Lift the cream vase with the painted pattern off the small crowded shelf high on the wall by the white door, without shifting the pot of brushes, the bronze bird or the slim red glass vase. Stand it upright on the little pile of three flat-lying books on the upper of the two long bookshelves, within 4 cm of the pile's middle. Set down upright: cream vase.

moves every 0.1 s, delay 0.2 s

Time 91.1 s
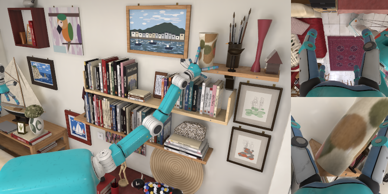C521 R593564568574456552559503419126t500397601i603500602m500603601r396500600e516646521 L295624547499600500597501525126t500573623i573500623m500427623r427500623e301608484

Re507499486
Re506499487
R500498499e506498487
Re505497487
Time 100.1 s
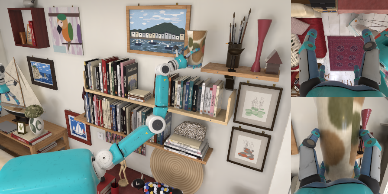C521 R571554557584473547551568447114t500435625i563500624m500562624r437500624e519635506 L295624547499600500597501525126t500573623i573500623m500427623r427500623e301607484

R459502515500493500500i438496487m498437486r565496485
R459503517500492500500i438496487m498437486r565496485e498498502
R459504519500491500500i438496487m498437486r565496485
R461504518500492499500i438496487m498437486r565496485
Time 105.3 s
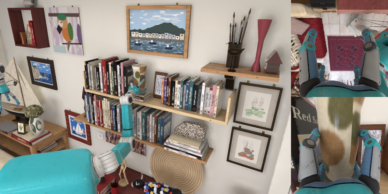C521 R492622637537473589572568490114t500435625i563500624m500562624r437500624e476698553 L295624547499600500597501525126t500573623i573500623m500427623r427500623e301607484

R500499498t499540499i440493488m496439488r566494483e494503500
Rt499540499i441493488m496439488r567494483e497502500
Ri440493488m496439488r567494483
Rt499539499i440493488m496439488r567494483
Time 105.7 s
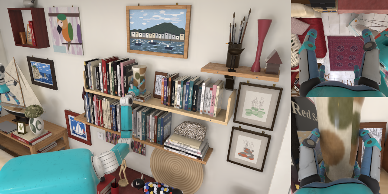C521 R492623637537473589573568491114t500435625i563500624m500562624r437500624e473700553 L295624547499600500597501525126t500573623i573500623m500427623r427500623e301607484

Rt499539499i440493488m496439488r567494483
Rt499539499i441493488m496439488r567494483
R499499498t499539499i441493488m496439488r567494483
Rt499539499i441493488m496439488r567494483
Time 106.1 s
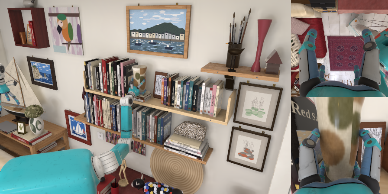C521 R492624637537473589572568491114t500435625i563500624m500562624r437500624e473700553 L295624547499600500597501525126t500573623i573500623m500427623r427500623e301608484

R500499498t499539499i441493488m496439488r567494483
Rt499539499i441493488m496439488r567494483
Rt499539499i441493488m496439488r567494483
Rt499539500i442495489m498442490r566495484
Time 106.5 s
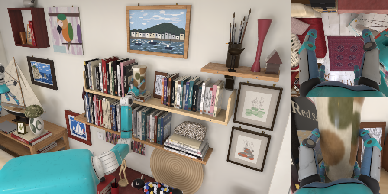C521 R492624637537472589572568491114t500435625i563500624m500562624r437500624e473700553 L295624547499600500597501525126t500573623i573500623m500427623r427500623e301608485

Rt500518502i471497501m498471501r533497500
Rt500499500i500500501m500500501r500500501
Rt500499500i501500500m500501500r499500500
Rt500498500i502500500m500502500r498500500
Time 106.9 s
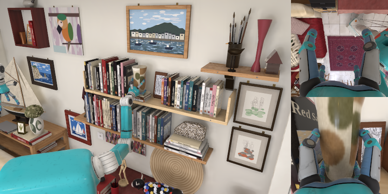C521 R492624637537472589572568491115t500435625i564500624m500563624r437500624e473700553 L295624547499600500597501525126t500573623i573500623m500427623r427500623e301608484

Rt500497500i503500500m500502500r498500500
Rt500493499i508500499m500508500r493500500
Rt500494498i508500498m500509499r492500499
Rt500497498i504500499m500506499
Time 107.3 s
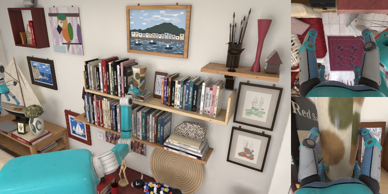C521 R492624637537472589572568491122t500431624i568500624m500567623r433500623e473700553 L295624547499600500597501525126t500573623i573500623m500427623r427500623e301608484

Rm500501499r498500499
R501499499
hold
hold
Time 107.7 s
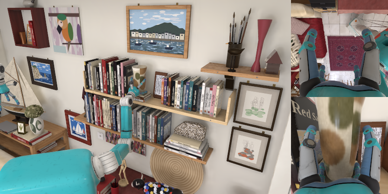C521 R492624637537472589573568491126t500426623i574500622m500575623r425500622e473701553 L295624547499600500597501525126t500573623i573500623m500427623r427500623e301608484

hold
R498497495
R497496491
R495495486
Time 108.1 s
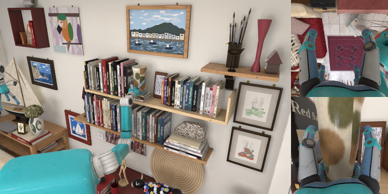C521 R492624637537472589573568491126t500426622i574500622m500574622r425500622e473701553 L295624547499600500597501525126t500573623i573500623m500427623r427500623e301608484

R493494481
R490495474
R488495469
R486495465e499508497
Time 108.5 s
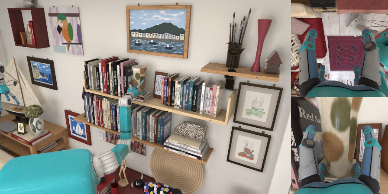C521 R490623632537472589573568491126t500426622i574500622m500574622r425500622e472702553 L295624547499600500597501525126t500573623i573500623m500427623r427500623e301608485

R485496463e499507497
R486496464e498506498
R487497468
R489498473
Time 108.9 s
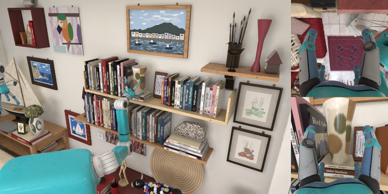C521 R484621618537472589573568491126t500426622i574500622m500574622r425500622e471705551 L295624547499600500597501525126t500573623i573500623m500427623r427500623e301607484

R491498478
R493498482
R495498486
R498499491
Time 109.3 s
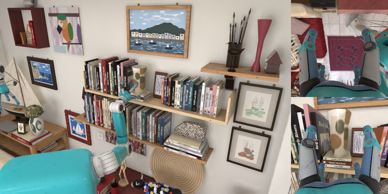C521 R479621606537472589573568491126t500426622i574500622m500574622r425500622e469706551 L295624547499600500597501525126t500573623i573500623m500427623r427500623e301607484

hold
hold
hold
R500498499
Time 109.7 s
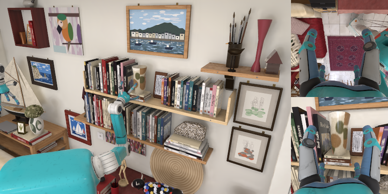C521 R478621602537472589573568491126t500426622i574500622m500574622r425500622e468707551 L295624547499600500597501525126t500573623i573500623m500427623r427500623e301607484

R500498499500499500500
hold
R501498499500500500500
hold
hold
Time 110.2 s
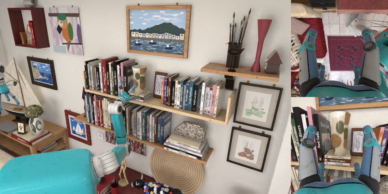C521 R478621603537472589573568491126t500426622i574500622m500574622r425500622e468707551 L295624547499600500597501525126t500573623i573500623m500427623r427500623e301607484

R500499498
hold
hold
hold
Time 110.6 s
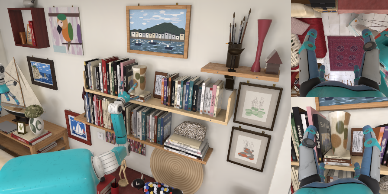C521 R478621602537472589573568491126t500426622i574500622m500574622r425500622e468706552 L295624547499600500597501525126t500573623i573500623m500427623r427500623e301607484

hold
hold
hold
hold
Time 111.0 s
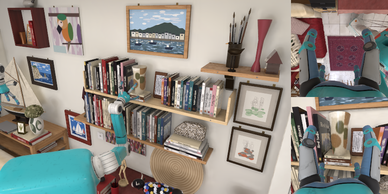C521 R478621602537473589573568491126t500426622i574500622m500574622r425500622e468707551 L295624547499600500597501525126t500573623i573500623m500427623r427500623e301607484

done
